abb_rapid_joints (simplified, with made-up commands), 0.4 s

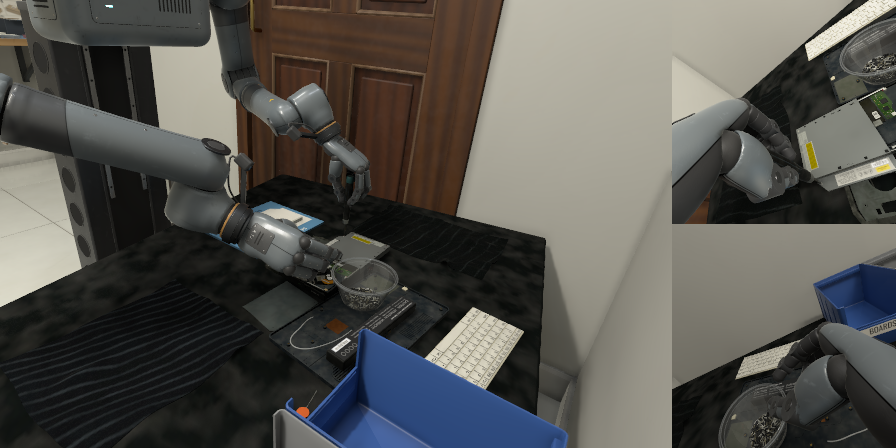R joints 38 44 -74 97 151 33 -16, 551 -1 627, 30 81 -50, 94 -35 1, 8, tips 17 29 123, 25 63 125, 6 44 75, -13 40 66. L joints -21 26 -26 119 -16 -64 48, 421 251 613, 0 5 -100, -97 -26 -1, 8, tips 16 -34 123, 25 -58 124, 6 -59 124, -14 -43 56. Torso joints 527. Base. Camera 883 -468 960, -50 74 -44, 81 59 7
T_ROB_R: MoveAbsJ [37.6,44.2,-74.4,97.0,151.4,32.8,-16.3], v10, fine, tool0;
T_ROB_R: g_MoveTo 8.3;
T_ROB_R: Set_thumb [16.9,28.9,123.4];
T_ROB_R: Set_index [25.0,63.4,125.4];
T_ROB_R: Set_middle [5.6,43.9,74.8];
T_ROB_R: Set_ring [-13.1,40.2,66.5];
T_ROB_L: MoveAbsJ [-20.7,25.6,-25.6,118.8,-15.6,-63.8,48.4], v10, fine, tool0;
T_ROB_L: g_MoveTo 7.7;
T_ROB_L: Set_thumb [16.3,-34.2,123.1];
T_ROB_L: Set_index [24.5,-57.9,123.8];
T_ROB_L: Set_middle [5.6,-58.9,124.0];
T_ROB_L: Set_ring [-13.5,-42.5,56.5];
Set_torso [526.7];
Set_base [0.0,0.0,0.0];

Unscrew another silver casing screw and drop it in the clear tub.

T_ROB_R: Set_thumb [16.2,29.6,124.1];
T_ROB_R: Set_index [24.8,63.5,125.4];
T_ROB_R: Set_middle [5.6,43.9,74.3];
T_ROB_R: Set_ring [-13.2,40.2,66.1];
T_ROB_L: MoveAbsJ [-15.2,12.2,-26.7,110.7,-32.8,-83.9,73.6], v150, fine, tool0;
T_ROB_L: g_MoveTo 0.0;
T_ROB_L: Set_thumb [21.3,-69.3,106.1];
T_ROB_L: Set_index [23.5,-38.6,114.9];
T_ROB_L: Set_middle [5.6,-39.6,113.3];
T_ROB_L: Set_ring [-13.4,-42.4,56.6];
Set_base [0.0,0.2,0.0];
